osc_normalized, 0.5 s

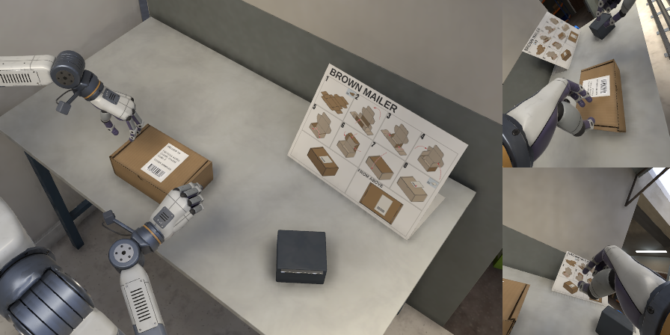R 493 -115 183, 88 1 -47, 46 -19 87, 7, tips 15 31 124, 16 63 126, 6 44 74, -10 40 66, -21 39 60. L 524 173 169, 1 0 -100, -50 87 0, 31, tips 13 -23 123, 25 -70 126, 2 -69 127, -10 -41 65, -22 -39 60. Base. Camera -1 -675 1219, 48 38 -79, 63 -78 0

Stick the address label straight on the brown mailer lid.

[0.000, 0.000, 0.000, 0.000, 0.000, 0.000, 0.85, 0.000, 0.000, 0.000, 0.000, 0.000, 0.000, 0.000, 0.000, 0.000, 0.000, 0.000, 0.000, 0.000, 0.000, 0.000, -0.026, 0.496, 0.186, 0.002, 0.005, 0.306, 0.36, 0.006, -0.002, 0.004, 0.000, 0.000, 0.000, 0.021, 0.001, -0.003, 0.000, 0.000, 0.000, 0.000, 0.000, 0.000, 0.000, 0.000, 0.000]
